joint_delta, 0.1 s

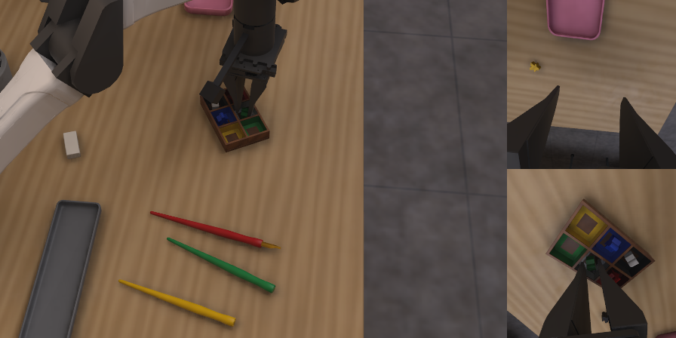R joints 45 59 39 83 90 -37, 408 5 826, 1 0 -100, -99 14 -1, 16. L joints 0 24 78 78 89 -1, 397 296 906, 0 -2 -100, 2 100 -2, 75. Camera 520 -741 1683, -8 59 -80, 99 15 2

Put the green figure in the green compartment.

R500502501500500501494
